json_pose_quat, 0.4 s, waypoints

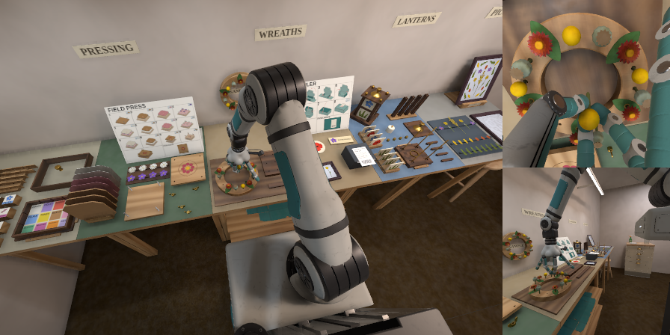R 572 127 105, -2 4 -100, -40 91 4, 4, tips 0 -9 146, 106 -34 135, 7 9 146, -6 7 146, -106 -35 135. Base. Camera 13 175 942, 55 -11 -83, -19 -98 0
{"arm": {"position": [0.572, 0.127, 0.105], "rotation": [0.006, 0.206, -0.978, -0.020], "gripper": 0.004, "thumb": [0.000, -0.009, 0.146], "index": [0.106, -0.034, 0.135], "middle": [0.007, 0.009, 0.146], "ring": [-0.006, 0.007, 0.146], "little": [-0.106, -0.035, 0.135]}, "base": [0.000, 0.000, 0.000]}

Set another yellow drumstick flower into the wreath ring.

{"arm": {"position": [0.541, 0.205, 0.095], "rotation": [0.003, 0.174, -0.984, -0.032], "gripper": 0.001, "thumb": [0.000, -0.008, 0.146], "index": [0.109, -0.036, 0.132], "middle": [0.006, 0.008, 0.146], "ring": [-0.005, 0.006, 0.145], "little": [-0.106, -0.034, 0.135]}, "base": [0.000, 0.000, -0.001]}
